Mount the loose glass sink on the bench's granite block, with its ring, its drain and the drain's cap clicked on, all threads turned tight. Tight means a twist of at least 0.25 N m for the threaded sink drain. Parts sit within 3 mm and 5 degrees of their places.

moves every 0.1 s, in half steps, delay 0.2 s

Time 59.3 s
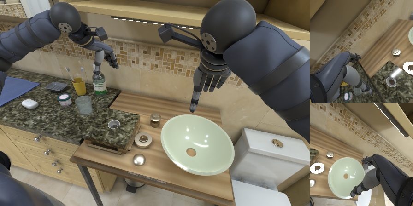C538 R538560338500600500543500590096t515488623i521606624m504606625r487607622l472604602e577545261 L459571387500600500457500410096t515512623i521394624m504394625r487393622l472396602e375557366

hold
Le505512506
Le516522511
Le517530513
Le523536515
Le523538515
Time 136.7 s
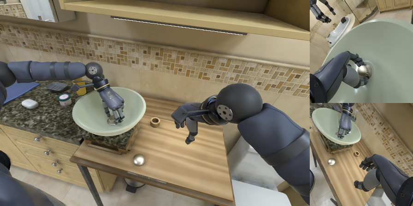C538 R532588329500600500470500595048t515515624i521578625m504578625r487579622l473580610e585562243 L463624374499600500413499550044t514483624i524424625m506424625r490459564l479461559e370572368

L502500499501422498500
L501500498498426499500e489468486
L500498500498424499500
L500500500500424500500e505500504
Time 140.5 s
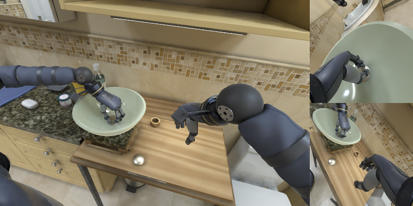C538 R532588328500600500470500595048t515515624i521578625m504578625r487579622l473580610e585562244 L463624372501600499402501518015t529464621i523436624m506432625r490458559l479459553e362575364

Lt490507500i500499500m500499500r500500502l500500502
Lt499499500
Lt503496500
Lr500500502l501500502
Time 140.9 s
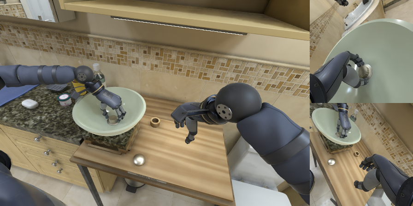C538 R532588329500600500470500595048t515515624i521578625m504578625r487579622l473580610e585562244 L463623374501600499402501518044t513484625i524425626m506425625r490459563l478460556e362574364

hold
hold
hold
L498500499500496500500
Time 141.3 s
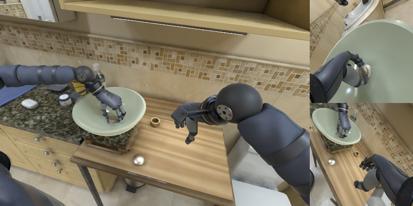C538 R532588329500600500470500595048t515515624i521578625m504578625r487579622l473580610e585562244 L463623374500600499402501518041t515482625i524426626m506425625r490459566l479460559e362574364

L498500499501490502500
L500500500502478501500e493484494
L500500500500466500500
L500500500500454500500
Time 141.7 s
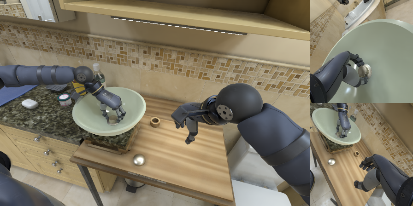C538 R532588329500600500470500595048t515515624i521578625m504578625r487579622l473580610e585562244 L463623374500600499401500515041t515481625i524426626m506425625r490459566l479460559e362574364

L500500500500446500500
L500498500500450500500
L500498500500462500500
L500500500500478500500
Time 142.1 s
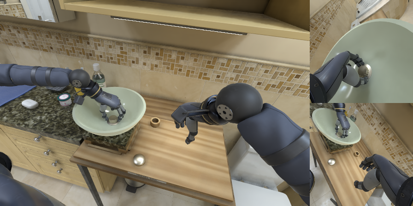C538 R532588329500600500470500595048t515515624i521578625m504578625r487579622l473580610e585563244 L463624374500600500401500483041t515481625i524426626m506425625r490459566l479460559e360571362

hold
L500500500
hold
Lt500495500i500505500m500504500
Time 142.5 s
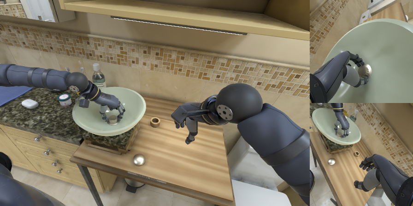C538 R532588329500600500470500595048t515515624i521578625m504578625r487579622l473580610e585563244 L463624374500600500406500466041t515481625i524426626m506425625r490459566l479460559e360570362

Lt500488500i500511500m500512500
Lt501488498i500505499m500505499r500500499l500500499
Lt502474492i499511497m500510496r500500497l500500498
Lt505459482i497518493m499517491l500500497
Lt505457480i497521493m499519491r500500497
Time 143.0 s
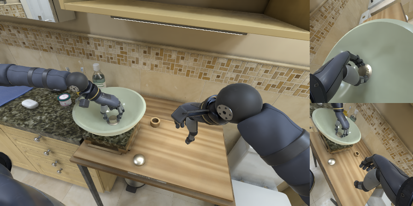C538 R532588329500600500470500595048t515515624i521578625m504578625r487579622l473580610e585563244 L463623374500600500406500466032t515478625i524431626m506431626r490459566l479460559e360570362

L502498499500506500500t506457480i497523492m499522491r500500497l501499498
L502498501500528500500t506457480r500500497l501499498
L502498501500552500500r500500497l501499498
L501500498500556500500t504457480m501520491r500500497l500500498
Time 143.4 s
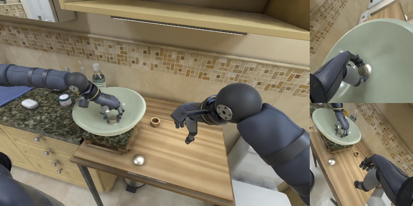C538 R532588329500600500470500595048t515515624i521578625m504578625r487579622l473580610e585563244 L463624374500600500406500466029t514475624i524431625m505431625r490459563l479460556e360570362

L501500496500544500500t500458480m501518492l500500498
L502498494500526500500t496459481r500499497l500500498
L500498492t492460482m501515493l500499498
hold
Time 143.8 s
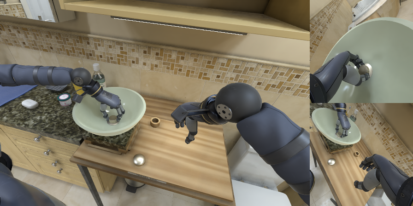C538 R532588329500600500470500595048t515515624i521578625m504578625r487579622l473580610e585563244 L463624375499600500400499497028t523475624i523430625m504434624r490459559l479459554e361572363

Lt490461483i499522493m502514494r499499499
L500498492500506500500t489462483
L500498492500518500500t488462483r499499499
L500500492498526499500t487462483r500499499
